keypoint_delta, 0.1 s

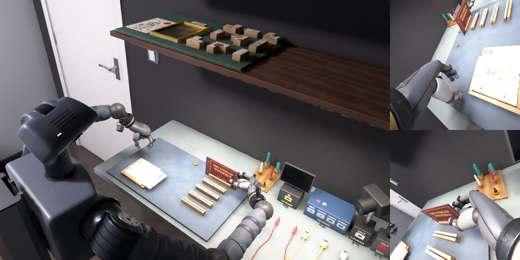R 200 921 954, -76 26 60, 62 0 78, 18, tips 15 30 125, 24 63 125, 6 63 125, -10 40 66, -21 39 59. L -220 901 1143, 0 100 0, -99 0 -11, 32, tips 15 -23 125, 24 -70 125, 6 -70 125, -10 -40 67, -21 -39 59. Base. Camera 1002, 2 57 82, 100 -3 0

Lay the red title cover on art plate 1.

R500500500506500508494500492t500506500i500495500m500495500r500500500l500500500 L500500500495500499504500500t500499500i500500500m500500500r500500500l499500500 B500500500
